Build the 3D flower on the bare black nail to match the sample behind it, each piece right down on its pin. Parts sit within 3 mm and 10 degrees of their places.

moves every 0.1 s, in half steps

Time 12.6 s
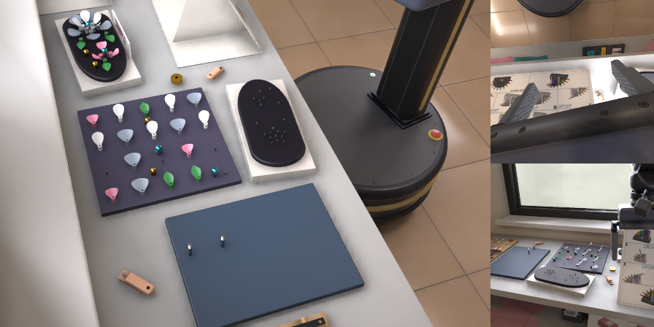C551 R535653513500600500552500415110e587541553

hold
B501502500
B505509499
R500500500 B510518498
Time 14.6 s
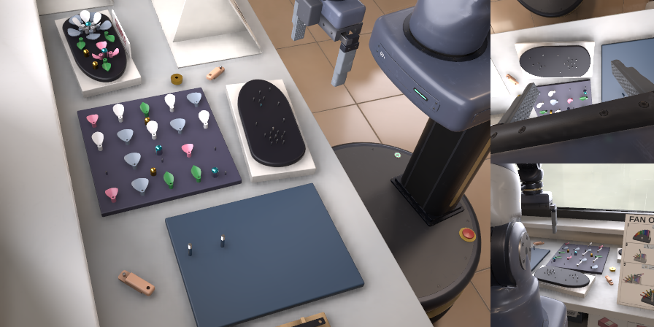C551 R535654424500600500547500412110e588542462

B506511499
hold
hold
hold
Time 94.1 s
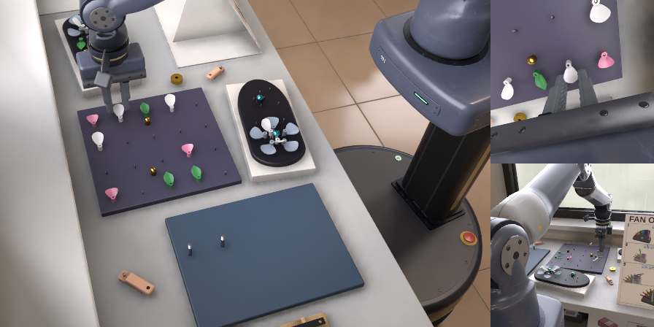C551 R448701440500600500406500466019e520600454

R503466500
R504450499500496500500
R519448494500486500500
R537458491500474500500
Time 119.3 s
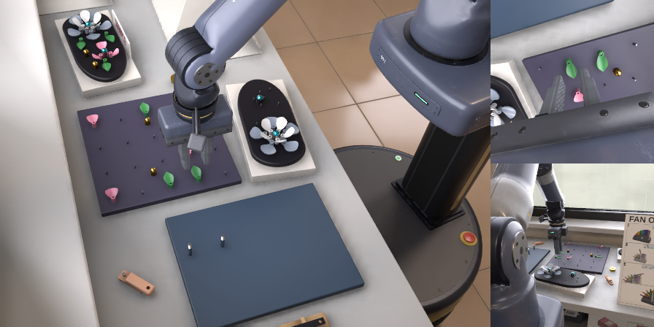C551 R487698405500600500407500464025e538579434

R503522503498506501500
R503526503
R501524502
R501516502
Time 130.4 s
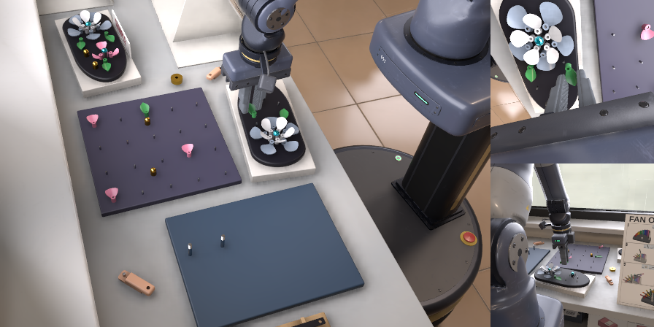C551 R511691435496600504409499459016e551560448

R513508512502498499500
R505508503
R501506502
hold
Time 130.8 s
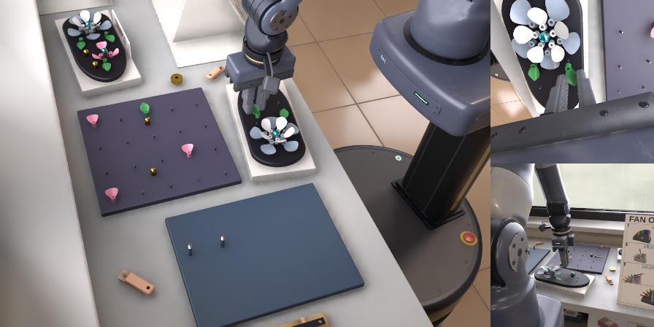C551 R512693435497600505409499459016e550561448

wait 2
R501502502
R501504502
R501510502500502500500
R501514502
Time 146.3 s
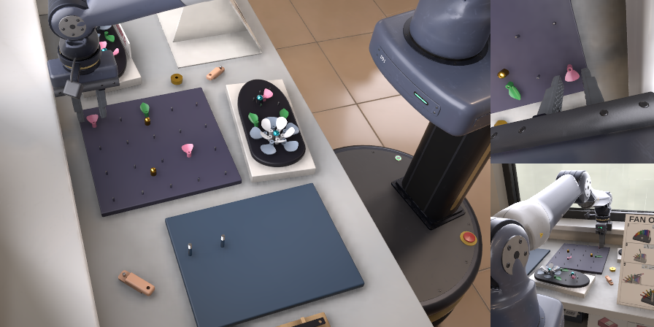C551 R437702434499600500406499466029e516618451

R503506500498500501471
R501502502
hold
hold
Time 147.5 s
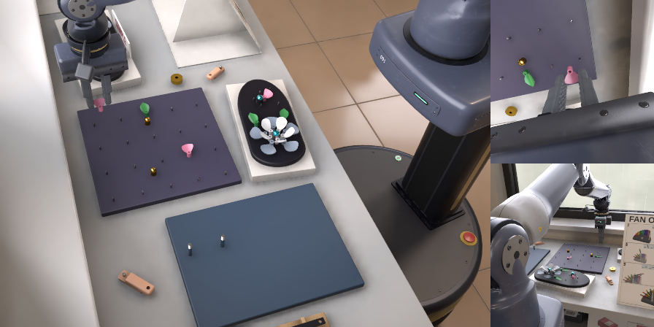C551 R443692435498600500409498459020e519604452

R589490518500470500500
R606496522501464502500
R620498523503458500500
R627498525502456499500
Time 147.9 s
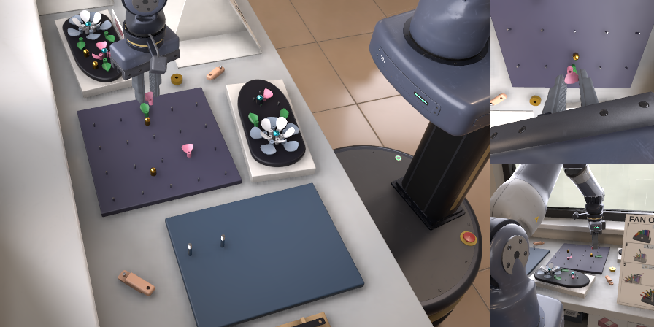C551 R466692439497600500424497435020e529582454

R626498526502456499500
R626498526503456500500
R627498525503454500500
R619498524502458499500
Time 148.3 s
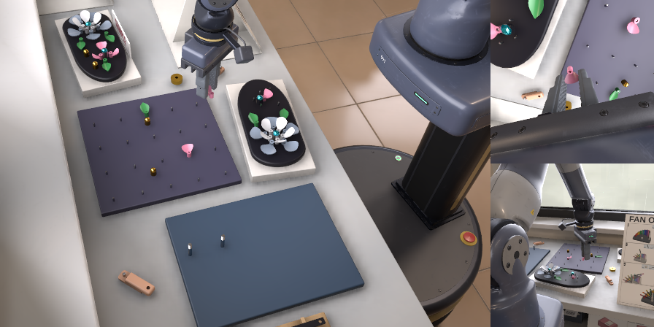C551 R493692445495600500450498413020e542566456

R606498522502464499500
R585500516502470499500
R560500511502478499500
R533500508502488499500
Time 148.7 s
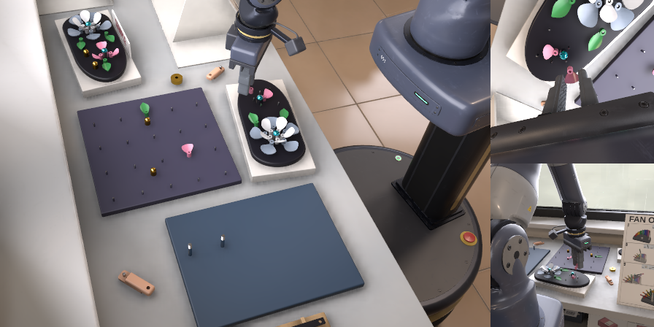C551 R509692448496600501469499405020e549559457

R514502504500496500500
hold
hold
R500500500
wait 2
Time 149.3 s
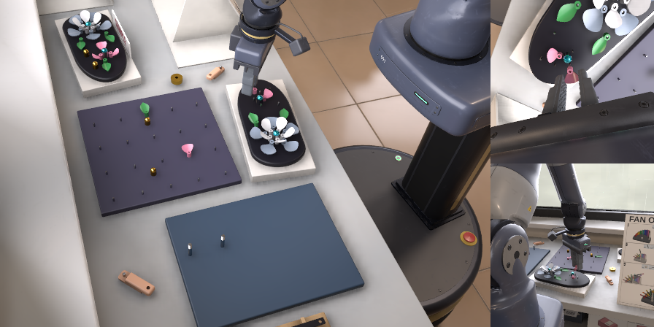C551 R510692448496600500470499405020e549559457

hold
R501500502500498500500
R501504502500496500500
R501508502497494500500
R501512502497494500500
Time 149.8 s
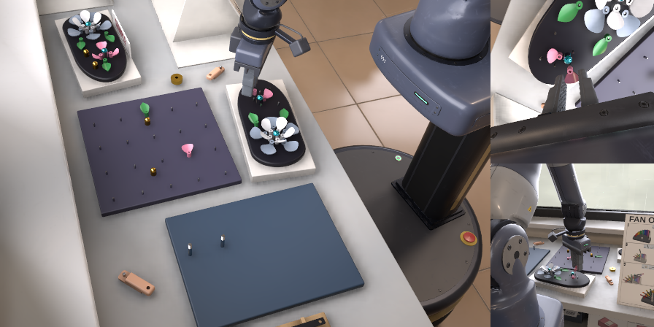C551 R510693448496600500472498404020e549560457

R501512502
R500512500
R500508500
R501506502
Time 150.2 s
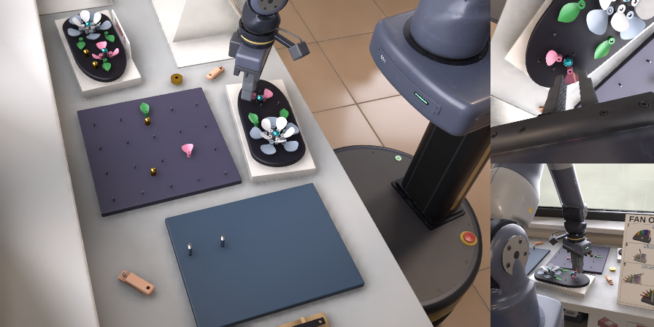C551 R510696448496600499474498404020e547561457

R501504502
R501502502
hold
hold
R501502502
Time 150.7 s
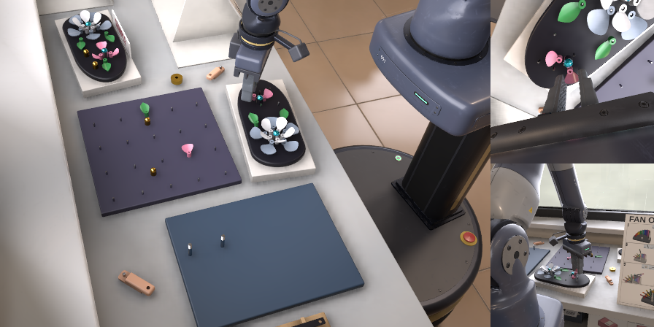C551 R510697448496600499473498404020e546562457

R501504502
R501504502499500498500
R501504502
hold
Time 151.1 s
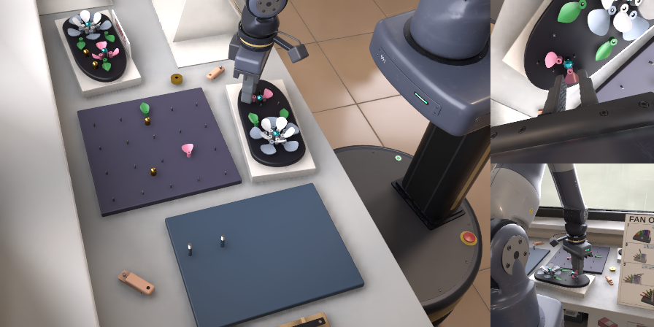C551 R510698448497600498473498404020e545562457

R501500502500498500510
R501500502500498500506
hold
hold
R500498500
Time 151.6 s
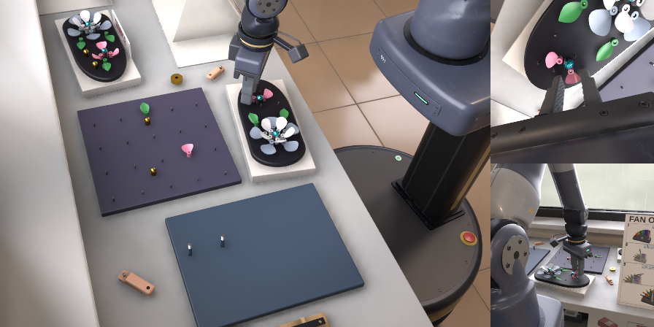C551 R510698449497600498474498403026e545563457

R502494499
R502490499
R500484500500502500500
R497482497500504500500
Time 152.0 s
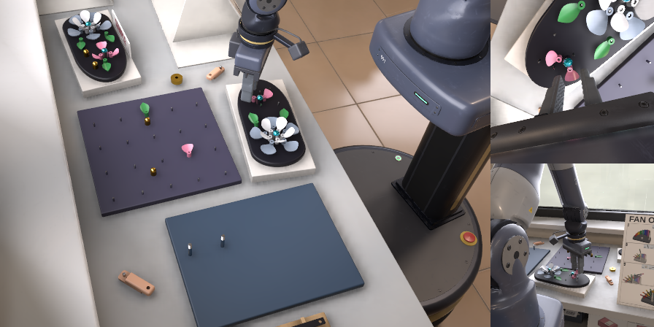C551 R510695448497600498473498404026e547561457

R484484485500516500500
R467488465500532497503
R447494442500552497500
R432500427499568498500
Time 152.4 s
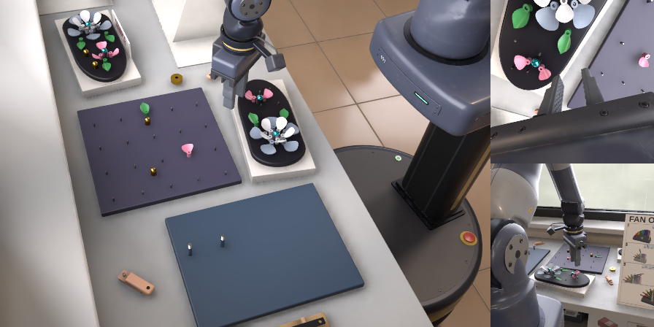C551 R501693439498600500446498416029e546563453

R428502422499574498500
R426500421499574498500
R434500427499568498500
R445502439499558498500
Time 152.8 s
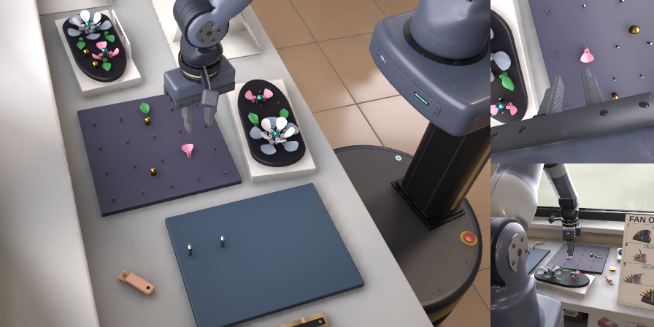C551 R487694424499600500413499450029e539572445

R464508462500538500500
R486512483500516500500
R496512495
R498508501498502501500
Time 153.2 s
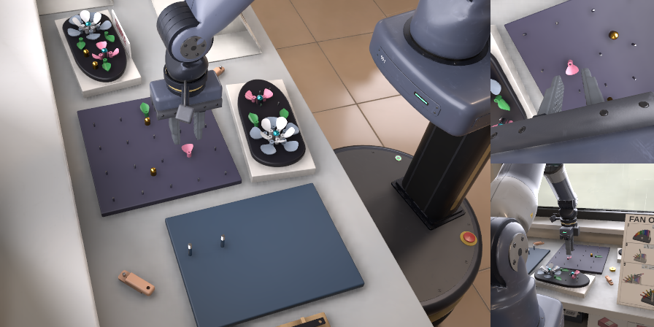C551 R482696418500600500406500466029e536577441

R501504502
hold
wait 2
R501500502
R501504502
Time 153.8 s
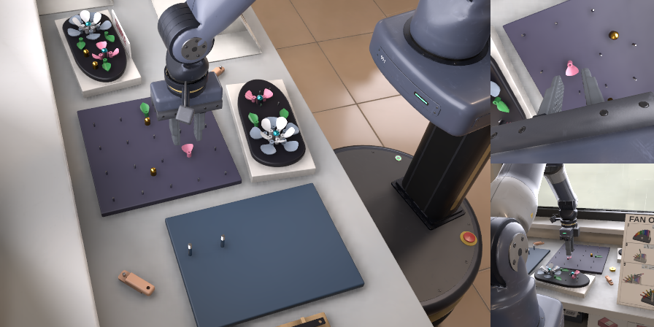C551 R482697418500600500406500467029e536578441

R501512502
R501520502
R501522502
R501522502
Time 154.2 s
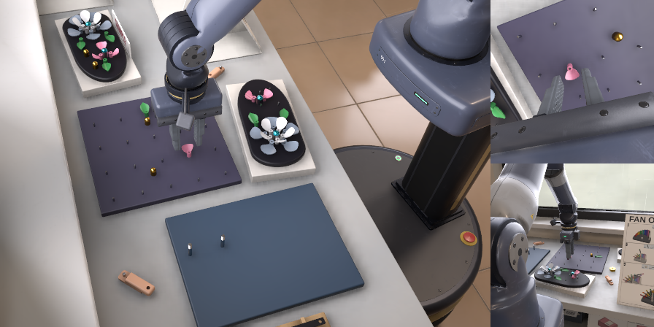C551 R482701418500600500406500467029e534580441

R501514502
R501506502500500500471
hold
hold
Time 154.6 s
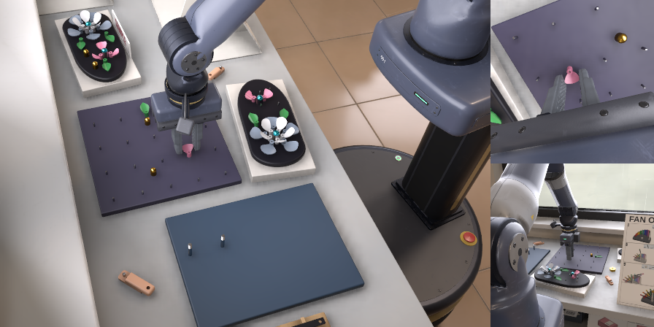C551 R482703418500600500406500467021e534582440

hold
hold
R501492502
R501484502
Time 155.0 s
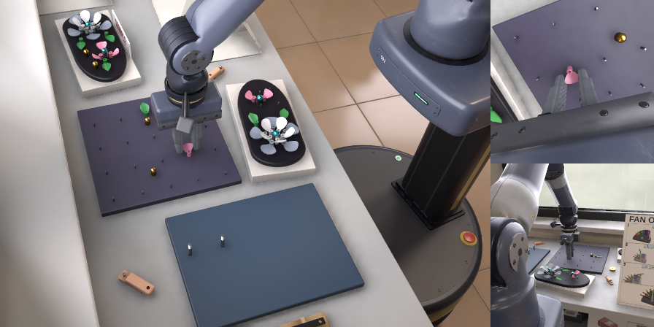C551 R482702418500600500406500467020e534581440

R501466502500498500500
R503450503500496500500
R507446505500486500500
R512456508500470500500
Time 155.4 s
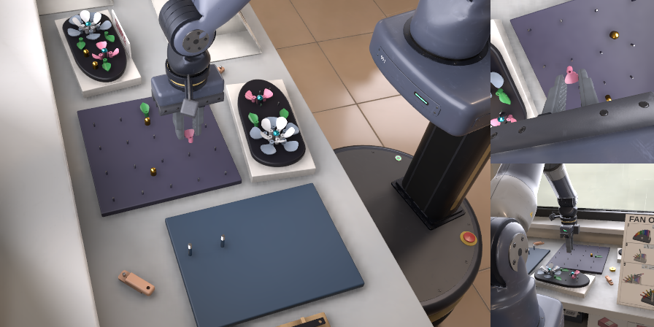C551 R483693419500600500409500459020e537575442

R519472513498448501500
R527488519499428498500
R537496524499410498500
R543498529498396501500
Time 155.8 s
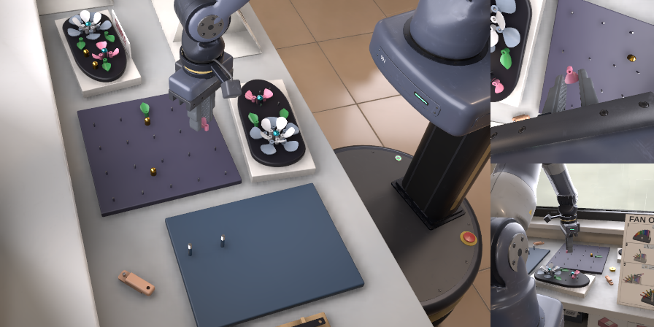C551 R490690423500600499447499415020e541570445

R546496532498390501500
R549498532498390501500
R547498530498390501500
R549498532498388501500
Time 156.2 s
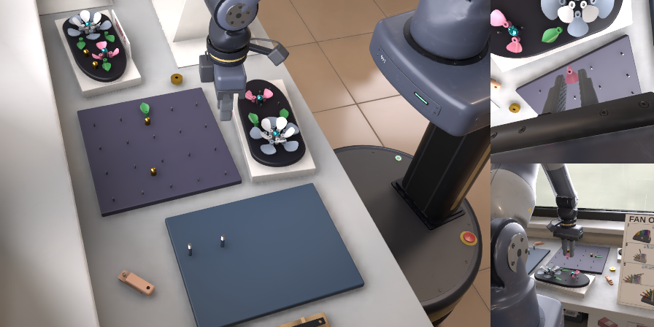C551 R500690430500600498527498404020e546564448

R549498532498388501500
R549498532500388503500
R546498532500388503500
R545498530498392501500
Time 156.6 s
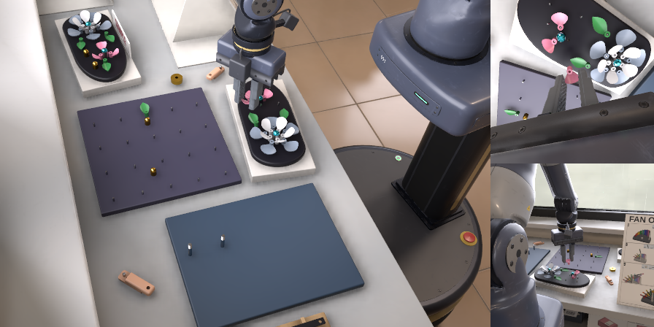C551 R510690436500600497590498456020e550560452

R542500527498398501500
R534498524498412504500
R524500516500434503500
R516500510498454501500
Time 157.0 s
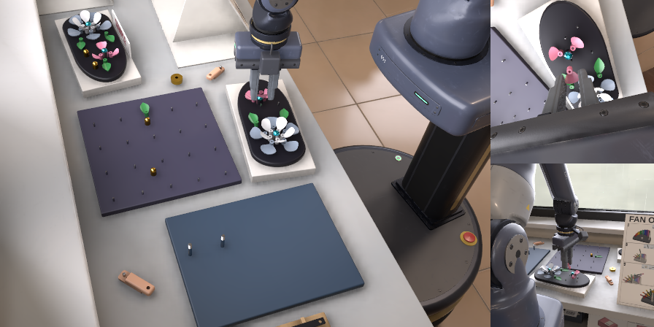C551 R516690441500600496599500513020e553557454

R510504505500474500500
R504508505500490500500
R501510502
R500506500
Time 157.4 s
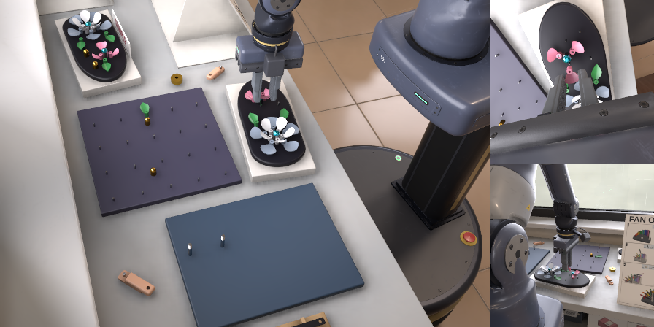C551 R517692441501600496598500521020e552558454

R500502500
hold
hold
R501502502500502503500
R501504502
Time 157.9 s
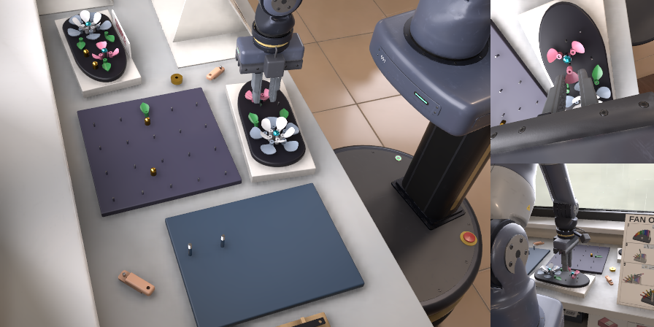C551 R517692441500600496598501520020e552558454

R500510500500504503500
R500514500500506503500
R501514502
R501510502
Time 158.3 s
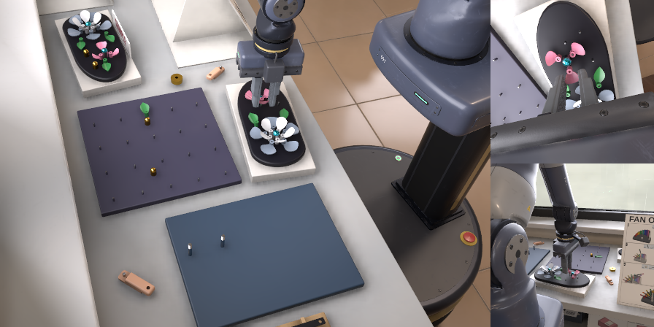C551 R517695441498600496598503518020e550559454

R501508502
R501506502
R500504500
R501504502
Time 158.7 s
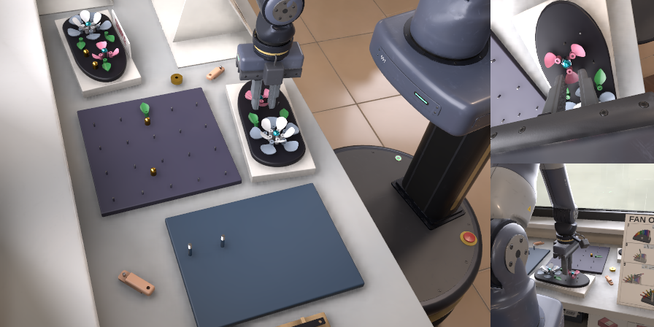C551 R517697441498600496598503518020e549560453

hold
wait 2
R501500502
R501502502
R501504502
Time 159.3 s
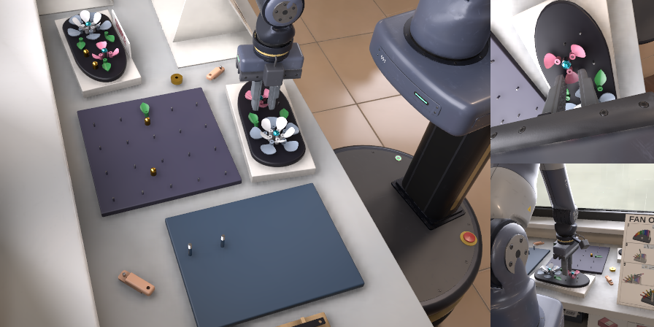C551 R517697441498600496598503518020e548561453

R501504502
hold
R501500502501500502510
R501500502501500502506
